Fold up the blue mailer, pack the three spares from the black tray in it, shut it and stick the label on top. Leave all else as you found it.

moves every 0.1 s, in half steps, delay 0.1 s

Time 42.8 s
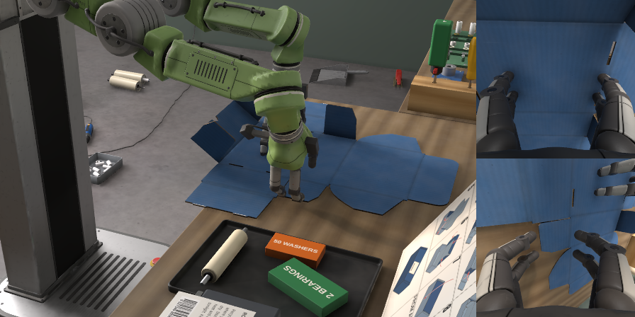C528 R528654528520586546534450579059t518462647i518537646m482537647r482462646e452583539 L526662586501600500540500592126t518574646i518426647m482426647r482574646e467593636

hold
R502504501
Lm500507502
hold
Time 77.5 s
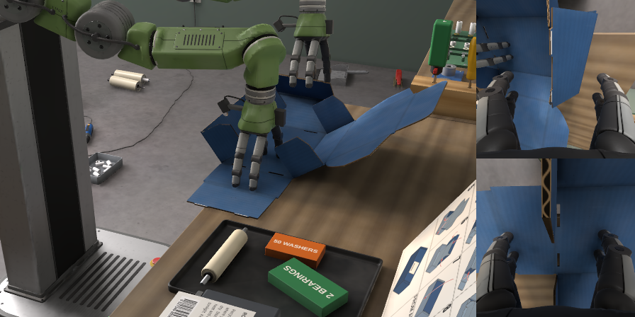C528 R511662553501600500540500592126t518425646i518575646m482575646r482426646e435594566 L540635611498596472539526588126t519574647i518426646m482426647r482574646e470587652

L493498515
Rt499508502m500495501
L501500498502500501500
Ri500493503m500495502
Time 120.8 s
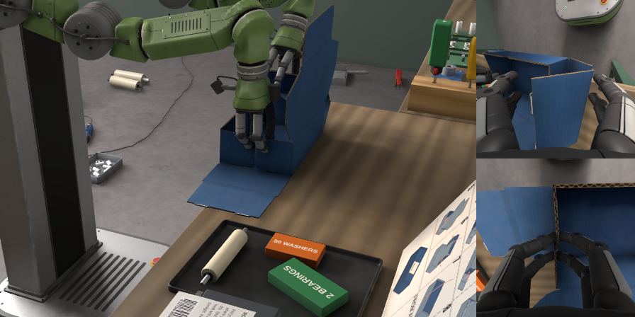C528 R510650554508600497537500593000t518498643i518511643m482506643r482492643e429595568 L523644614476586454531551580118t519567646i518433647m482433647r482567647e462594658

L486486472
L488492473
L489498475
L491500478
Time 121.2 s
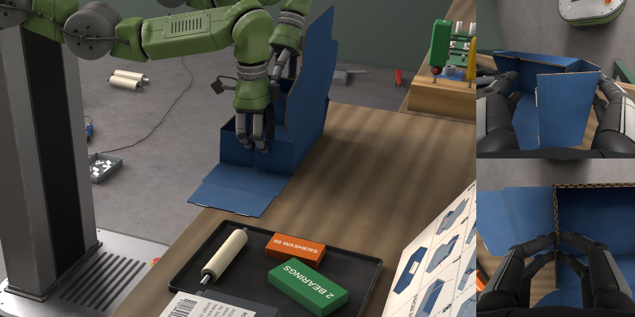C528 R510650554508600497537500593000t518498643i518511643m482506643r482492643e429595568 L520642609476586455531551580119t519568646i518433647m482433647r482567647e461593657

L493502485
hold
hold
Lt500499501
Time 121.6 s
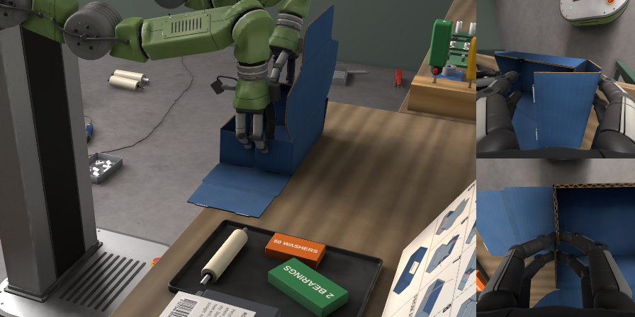C528 R510650554508600497537500593000t518498643i518511643m482506643r482492643e429595568 L519642606476586455531551580119t519568646i518433647m482433647r482568646e461593656

Lt500494501r500493500
Lt500486502r500486502
Lt500484502r500481503
Lr500481502
L500498500r500481501
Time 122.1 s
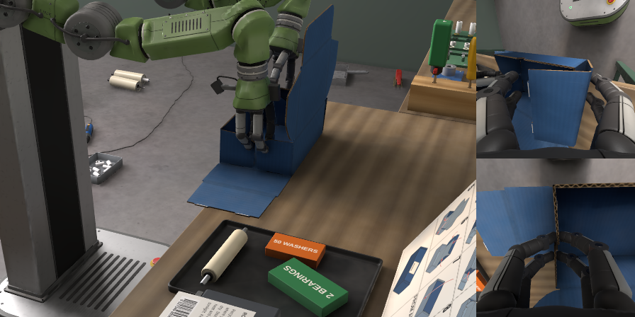C528 R510650554508600497537500593000t518498643i518511643m482506643r482492643e429595568 L519642606476586454531551580108t519557648i518433647m482433647r482557648e461593656

Lt500496501r500485500
Lr500490499
Lr500497498
Lr500504497
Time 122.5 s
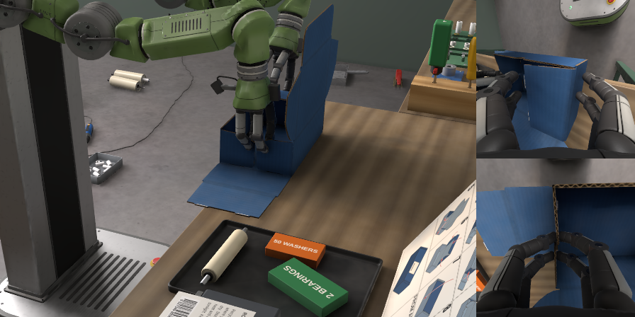C528 R510650554508600497537500593000t518498643i518511643m482506643r482492643e429595568 L519642606476586454531551580101t519550649i518433647m482433647r482544649e461593656

Lr500507496
Lr500507496
Lr500506497
Lr500501501
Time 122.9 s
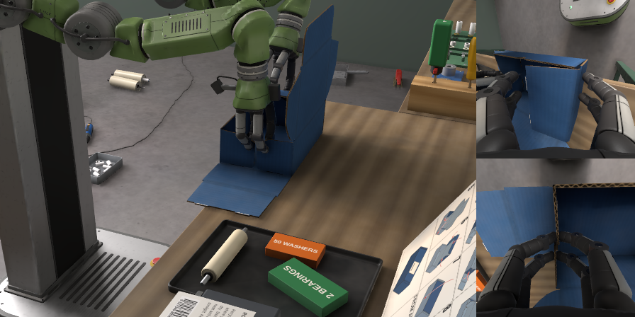C528 R510650554508600497537500593000t518498643i518511643m482506643r482492643e429595568 L519642606476586454531551580101t519550649i518433647m482433647r482549645e461593656

Li500507500m500506500r500498502
Li500518503m500517503r500496503
Li500518503m500518503r500496502
Li500517502m500517502
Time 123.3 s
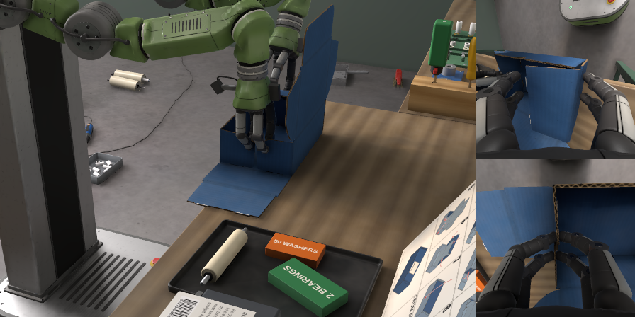C528 R510650554508600497537500593000t518498643i518511643m482506643r482492643e429595568 L519642606476586454531551580095t519551649i518440647m482439647r482550645e461593656

Li500511500m500511500r500497501
Li500508499m500508499r500496501
Li500506498m500506498r500495500
Lt500496500i500505498m500506498r500494500
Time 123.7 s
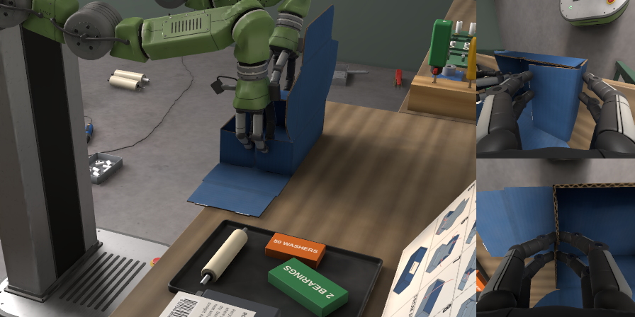C528 R510650554508600497537500593000t518498643i518511643m482506643r482492643e429595568 L519642606476586454531551580077t519550649i518457649m482456649r482548647e461593656

Lm500505499
Li500502499m500503499
Lr500497500
Lr500499500
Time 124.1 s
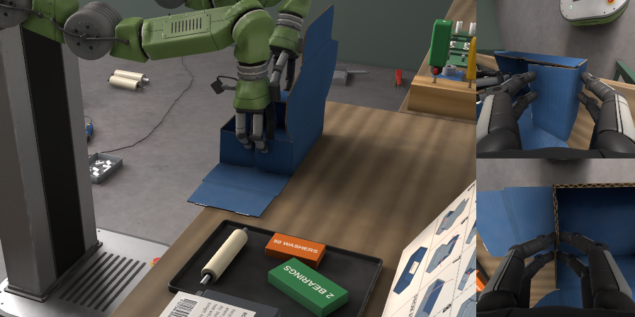C528 R510650554508600497537500593000t518498643i518511643m482506643r482492643e429595568 L519642606476586454531551580069t519547649i518462647m482462647r482546647e461593656

Lr500501499
L498500499t500503497i500503500m500503500
L496506499508500496500i500505500m500505500
L496514499516498491500r500499500
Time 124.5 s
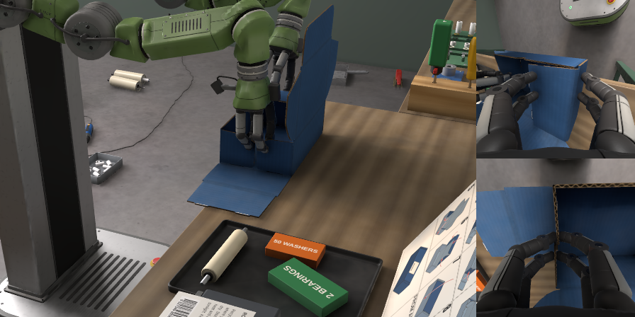C528 R510650554508600497537500593000t518498643i518511643m482506643r482492643e429595568 L519642606476586455531551580069t519549648i518463647m482464647r482547646e461593656

L496516499521498488500i500505500m500505500
L496516499522500486500i500505500m500505500
L496516501520500486500i500505500m500505500
L496516501520500486500i500505500m500501500
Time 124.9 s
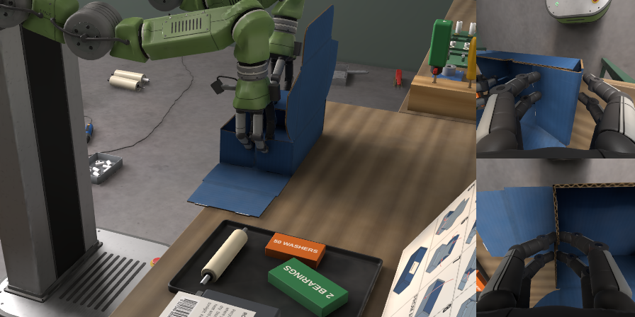C528 R510650554508600497537500593000t518498643i518511643m482506643r482492643e429595568 L519645606485593468534536587065t519550646i518469647m482468647r482547646e458594655

L498516499519500487500t500497500i500501500m500501500r500499501
L498516499518500489500t500491500i500509498m500509498r500490500
L498516499518498491500i500508498
L498516499520500492500
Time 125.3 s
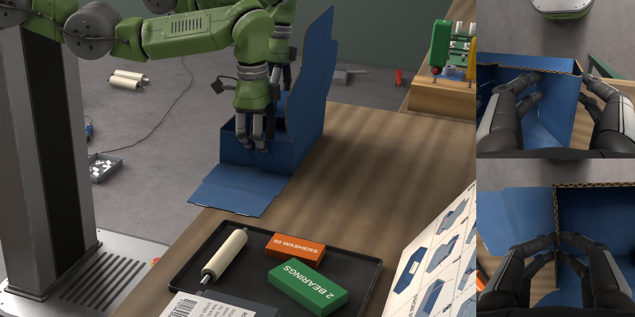C528 R510650554508600497537500593000t518498643i518511643m482506643r482492643e429595568 L519649607493598480537521591055t519545646i518473646m482473646r482542647e456596654

L500516500519500494500
L501518503517500493500m500503499
L502518507517500493500
L502518507515500494500
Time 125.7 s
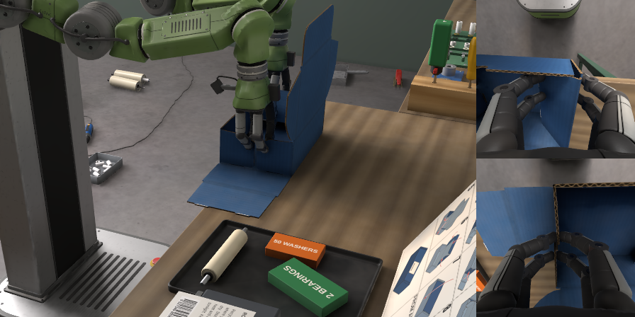C528 R510650554508600497537500593000t518498642i518511643m482506643r482492643e429595568 L519652607498600492537508592049t519541646i518476645m482476645r482537646e456596652

L502514507512500496500m500502500
L502510507t500494499i500508499m500508499r500493499
L502504507
L502502507t500494499i500508499m500507499r500494499
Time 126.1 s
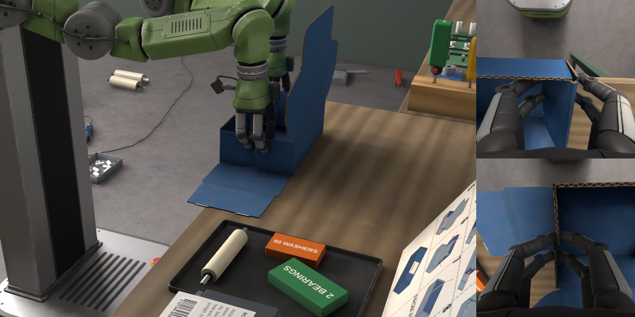C528 R510650554508600497537500593000t518498642i518511643m482506643r482492643e429595568 L520654608500600499537501593043t519538646i518479645m482479645r482534646e456597651

L502500507t500495500i500508499m500507499r500495500
L503498510t500495500i500508499m500508499r500495500
Lt500496500i500508499
L502498505t500495500i500509498m500508499r500495499
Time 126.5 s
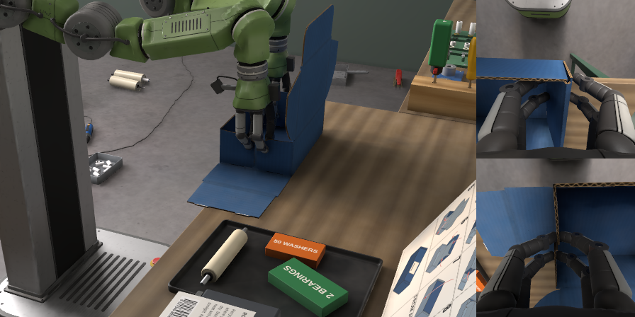C528 R510650554508600497537500593000t518498642i518511643m482506643r482492643e429595568 L520654610500600499537501593032t519532646i518484645m482484645r482527645e455598651

Lt500495499i500510497m500509498r500494499
Lt500494500i500511497m500511498r500492499
Lt500493499i500512497m500511497r500492499
Lt500493499i500512496m500511496r500492498
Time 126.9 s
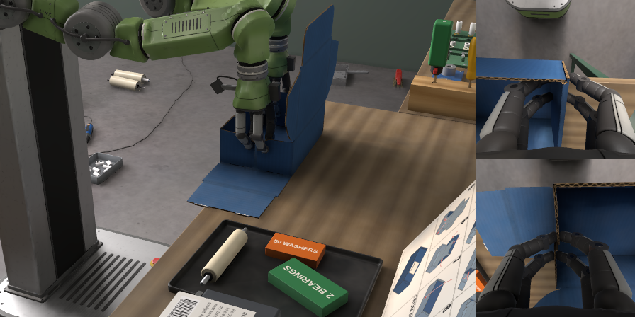C528 R510650554508600497537500593000t518498642i518511643m482506643r482492643e429595568 L520654610500600499537501593019t519526645i518491644m482491644r482520644e455598651

Lt500492498i500513495m500513495r500490497
Lt500493499i500514495m500513495r500489497
Li500514494m500513494r500488496
Lt500494499i500514494m500514494r500487496
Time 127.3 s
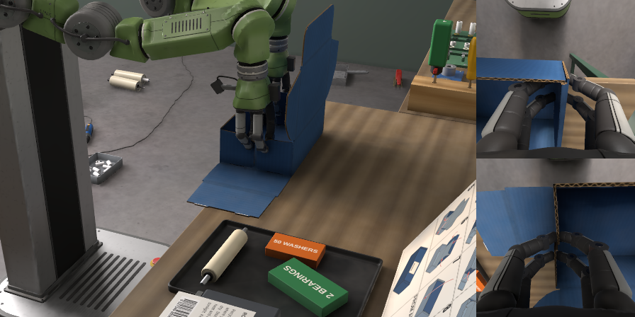C528 R510650554508600497537500593000t518498642i518511643m482506643r482492643e429595568 L520654610500600499537501593008t519519644i518495644m482495644r482518644e455598651

L499498502t500494498i500515492m500515493r500486495
Lt500493497i500516491m500515492r500485495
Lt500492497i500517491m500516491r500484494
Lt500492497i500518490m500517490r500483494
